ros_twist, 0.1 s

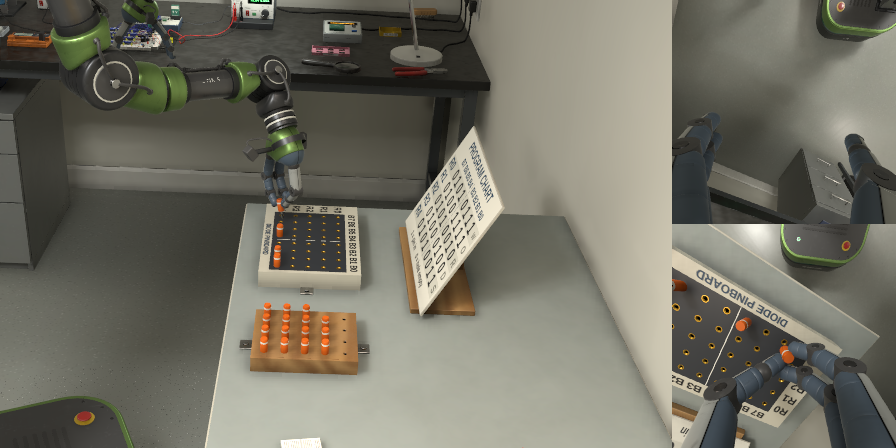R 525 -172 79, 0 0 -100, -21 98 0, 0, tips 0 -6 143, 12 13 146, -12 0 142. L 442 594 138, 0 0 -100, -100 0 0, 126, tips 0 75 145, 12 -74 147, -12 -74 147. Base. Camera -85 -1659 895, 39 79 -47, 91 -41 5

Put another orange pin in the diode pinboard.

right_twist: {linear: {x: 0.005, y: -0.001, z: -0.043}, angular: {x: 0.00, y: 0.00, z: 0.00}}
right_gripper: {position: 0.000}
right_thumb: {thumb_x: 0.000, thumb_y: 0.000, thumb_z: 0.000}
right_index: {index_x: 0.000, index_y: 0.000, index_z: 0.000}
right_middle: {middle_x: 0.000, middle_y: 0.000, middle_z: 0.000}
left_twist: {linear: {x: 0.000, y: 0.000, z: 0.000}, angular: {x: 0.00, y: 0.00, z: 0.00}}
left_gripper: {position: 0.126}
left_thumb: {thumb_x: 0.000, thumb_y: 0.000, thumb_z: 0.000}
left_index: {index_x: 0.000, index_y: 0.000, index_z: 0.000}
left_middle: {middle_x: 0.000, middle_y: 0.000, middle_z: 0.000}
cmd_vel: {linear: {x: 0.000, y: 0.000}, angular: {z: 0.00}}
